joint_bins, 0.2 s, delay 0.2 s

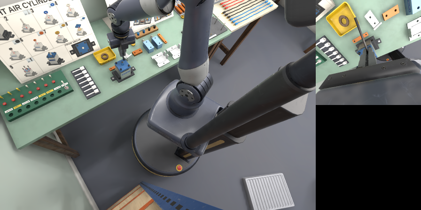R joints 5 25 104 0 50 30, 431 -31 928, 1 0 -100, -57 -82 0, 4. Torso joints 490. Base. Camera 75 399 1608, 10 -40 -91, -85 -51 13

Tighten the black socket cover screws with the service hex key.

121 132 124 130 129 108 0 128 128 128 128
